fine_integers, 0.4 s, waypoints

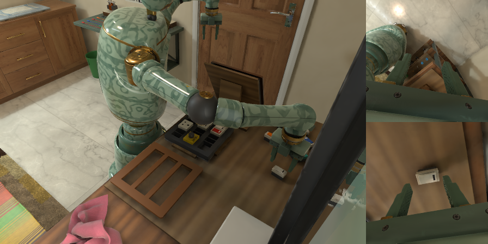R 607 -443 83, 0 1 -100, 74 -67 -1, 57. L 381 318 241, 0 0 -100, 100 0 0, 57. Base. Camera 290 -1022 740, -4 77 -64, 100 4 -1
60676,-44282,8317,-28631,-12718,-24,5672,38067,31849,24145,-22230,-22148,-32,5678,0,0,0

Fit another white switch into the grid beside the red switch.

60962,-44356,4518,-28821,-12471,-66,5672,38025,31858,24154,-22229,-22147,-23,5678,4,1,0
